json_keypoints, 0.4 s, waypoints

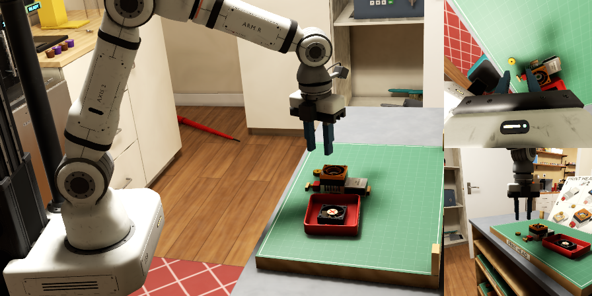R 576 52 108, 1 0 -100, 80 -60 1, 34. Camera 549 -1164 685, -14 90 -42, 99 9 -12
{"arm": {"points": [575.1, 52.2, 227.9, 554.2, 68.1, 107.7, 597.4, 36.0, 108.0]}}

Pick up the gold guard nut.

{"arm": {"points": [568.3, 70.3, 196.6, 542.6, 76.9, 76.5, 594.6, 63.3, 76.7]}}
